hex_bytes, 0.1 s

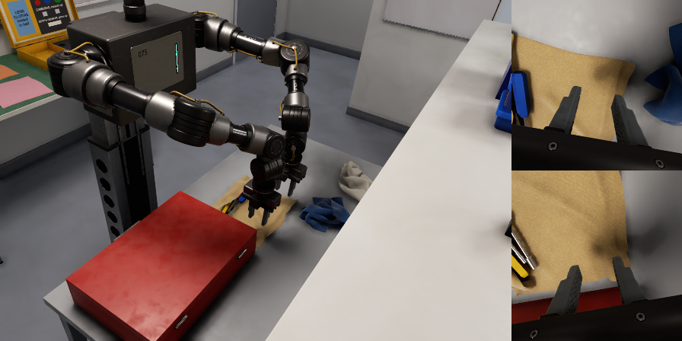R 66 873 910, -5 100 4, 83 7 -56, 40. L 159 873 1057, -6 100 3, 83 6 -56, 40. Base. Camera 941, 4 60 80, 100 -7 0

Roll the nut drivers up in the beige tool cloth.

81375E7D57F28287FB6867E57717E17E47D680368C800800800
